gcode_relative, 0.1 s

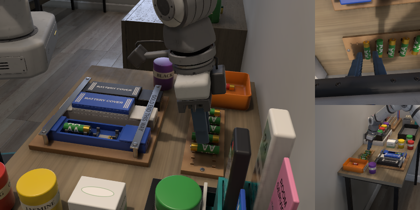R 497 -516 54, 20 -6 -98, 33 94 0, 21. Camera 350 -929 376, 14 83 -53, 99 -15 2

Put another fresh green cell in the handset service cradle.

G91 G1 X0.0 Y-0.1 Z-3.2
